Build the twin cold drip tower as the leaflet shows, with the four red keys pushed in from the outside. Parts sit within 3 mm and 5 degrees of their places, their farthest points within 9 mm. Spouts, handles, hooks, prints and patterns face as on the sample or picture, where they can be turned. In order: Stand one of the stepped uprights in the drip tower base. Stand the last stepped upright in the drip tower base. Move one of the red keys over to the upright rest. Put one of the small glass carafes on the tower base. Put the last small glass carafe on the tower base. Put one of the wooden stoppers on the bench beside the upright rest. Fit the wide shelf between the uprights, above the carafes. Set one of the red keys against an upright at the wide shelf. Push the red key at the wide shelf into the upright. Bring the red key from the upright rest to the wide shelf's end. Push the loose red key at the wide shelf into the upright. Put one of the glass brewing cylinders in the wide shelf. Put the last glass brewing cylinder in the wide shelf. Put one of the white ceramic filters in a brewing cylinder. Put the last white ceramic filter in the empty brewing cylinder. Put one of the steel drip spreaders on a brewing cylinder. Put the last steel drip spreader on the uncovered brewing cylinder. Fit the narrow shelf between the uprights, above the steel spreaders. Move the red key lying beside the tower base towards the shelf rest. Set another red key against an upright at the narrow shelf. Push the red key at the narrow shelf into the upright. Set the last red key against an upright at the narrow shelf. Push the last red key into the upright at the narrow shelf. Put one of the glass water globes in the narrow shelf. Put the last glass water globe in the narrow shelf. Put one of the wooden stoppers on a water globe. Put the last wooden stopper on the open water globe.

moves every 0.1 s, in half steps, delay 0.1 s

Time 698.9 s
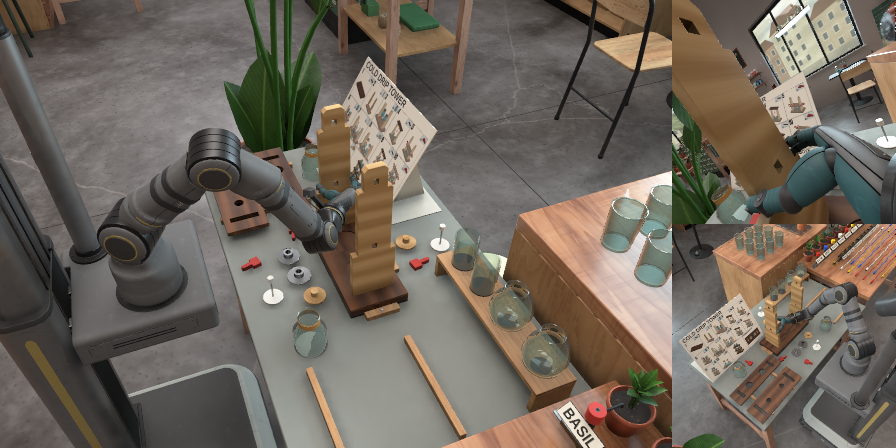C543 R495716514465523591593497536068t522500604i522581605m507581605e447646443

hold
R499522503t494547490
R499516503494500506500
R499510503
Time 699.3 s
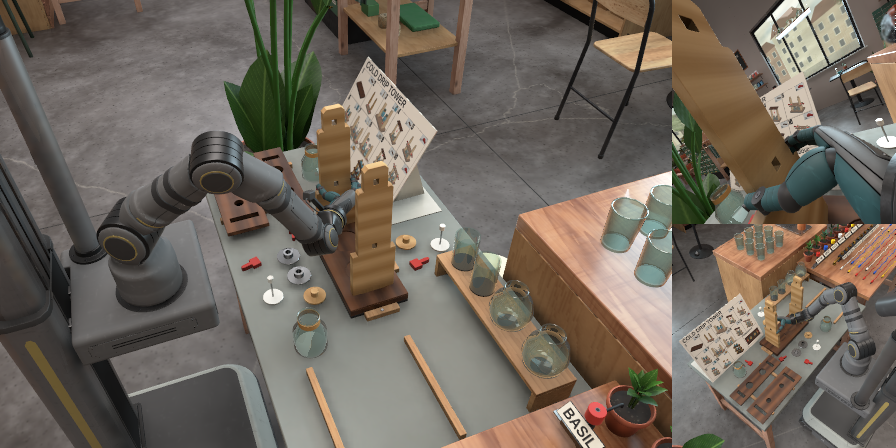C543 R495717514466523591593496536068t524500604i522581605m509581605e447646443

R498506501
R498502501
R500500500
R500498500
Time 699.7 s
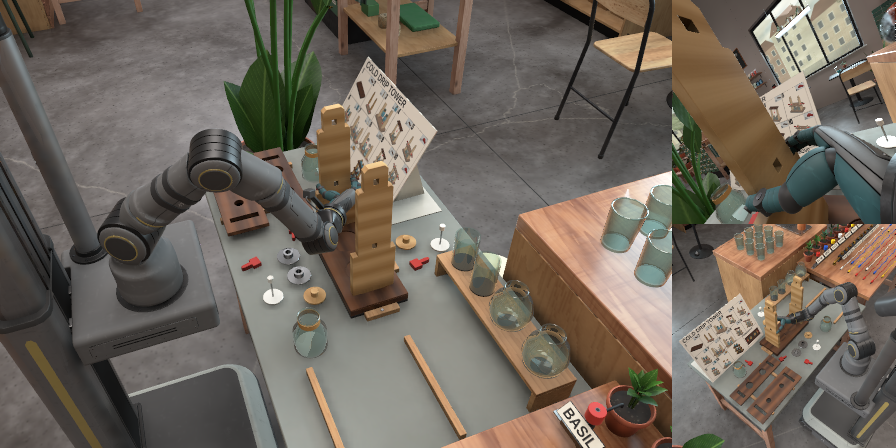C543 R495716514465524591593497536068t521500605i521581605m507581605e446645443

hold
hold
R501502502
Rt500547490
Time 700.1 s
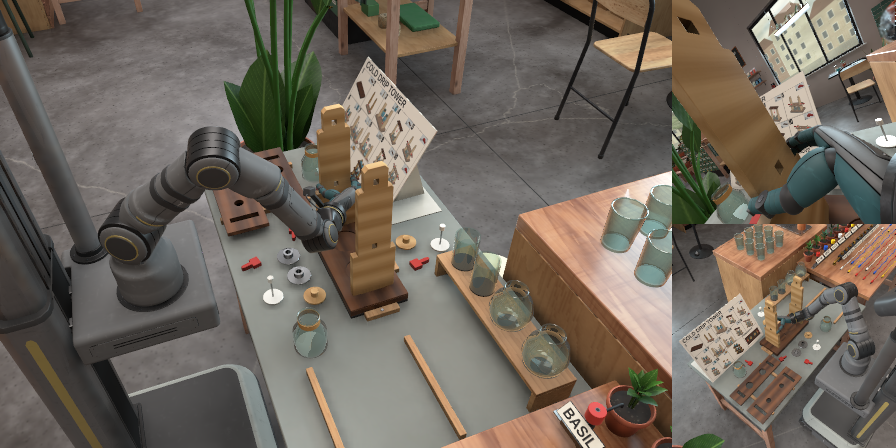C543 R495716515465524591593498536068t518500605i519581605m505582605e446644443

hold
R502500499500500500500
hold
hold
R500500500t502547490
R500498500500500500500
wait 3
R500500500t502544492i499469498m499486499
Rt501520500i499486501m500494500
R500502500498500501500t500499500i500501500m501500500
R500504500497500502500t500499500m500501500
Rt500499500i500501500m500502500
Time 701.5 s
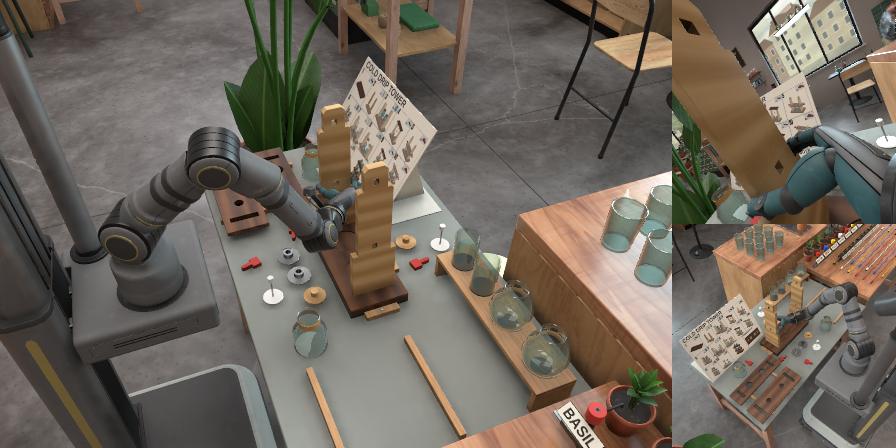C543 R495716515465524591593498536072t518498604i518583605m505583605e446644443

Rt500499500i500501500m499502500
Rt500497500i500503500m499504500
Rt498491498i500506499m498507500
Rt496492499m497508500
Rt496495499i499502499m497507499
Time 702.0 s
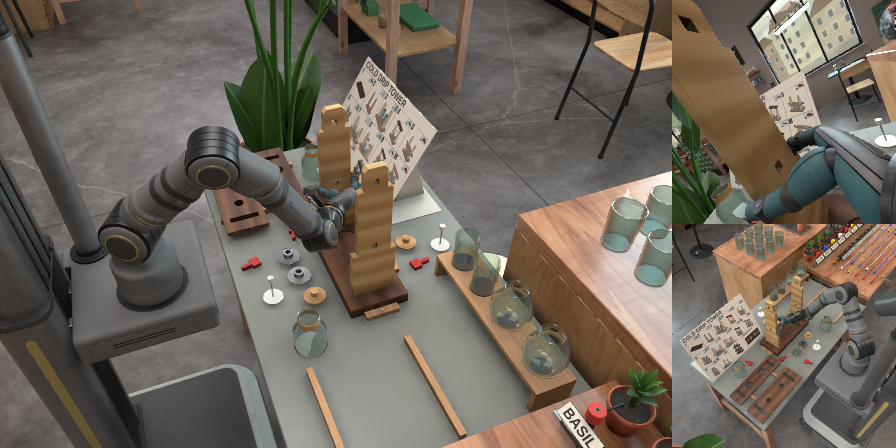C543 R495716515465525590593499536080t517492604i518589604m506587606e446644444

Rt497499500i499500500m496506499
Rt498500500
hold
Rm496502499
hold
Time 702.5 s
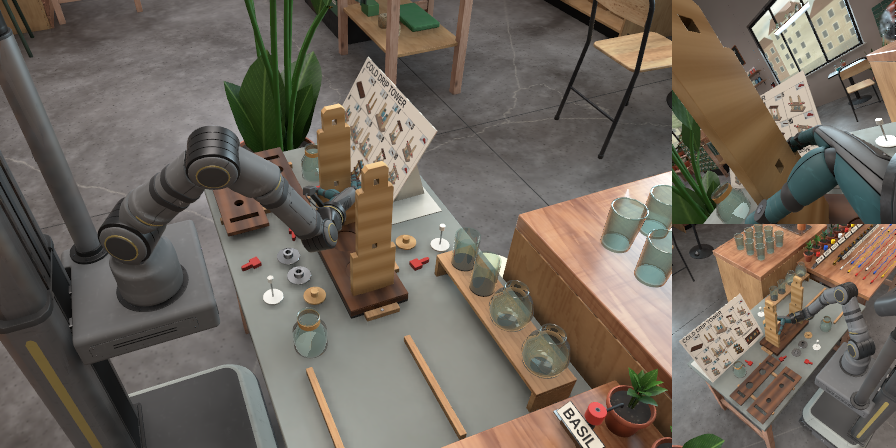C543 R495716515465525590593498536080t513489603i517590604m504590605e446644444

hold
Rm496501500
hold
hold
hold
Rm497500500
hold
hold
hold
hold
Rm496500500
hold
hold
Rm497499500
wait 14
Rm497499500
hold
hold
hold
hold
hold
hold
hold
R500502500
hold
R500500500
hold
R502498499
hold
R502498499
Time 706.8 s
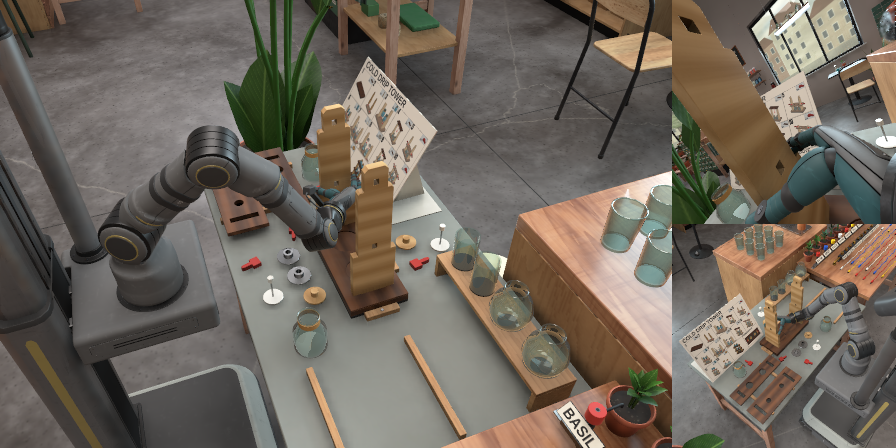C543 R495715515465525590593499536080t513489603i517590604m503590605e445644444

hold
R502498492
R506496483t499504501i500496501m499498500
R513490464498502501500t499511501i500490501m501493500
